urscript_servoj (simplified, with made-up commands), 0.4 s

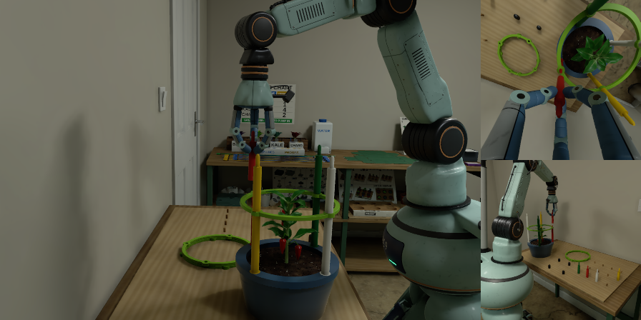R joints -22 14 89 -3 69 -63, 451 176 1113, 0 0 -100, 7 100 0, 9, tips 0 -15 145, 10 6 145, -10 6 145. Torso joints 271. Base. Camera 458 1079 1257, 2 -98 -19, -100 -3 2
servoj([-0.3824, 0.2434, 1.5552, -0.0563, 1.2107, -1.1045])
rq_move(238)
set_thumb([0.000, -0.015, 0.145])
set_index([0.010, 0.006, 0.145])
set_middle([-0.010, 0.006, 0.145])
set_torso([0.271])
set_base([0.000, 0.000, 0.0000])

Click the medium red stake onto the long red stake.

servoj([-0.3864, 0.2342, 1.5762, -0.0633, 1.2082, -1.0973])
rq_move(255)
set_thumb([0.000, 0.004, 0.135])
set_index([-0.012, -0.007, 0.129])
set_middle([0.012, -0.007, 0.129])
set_base([0.000, 0.000, 0.0001])
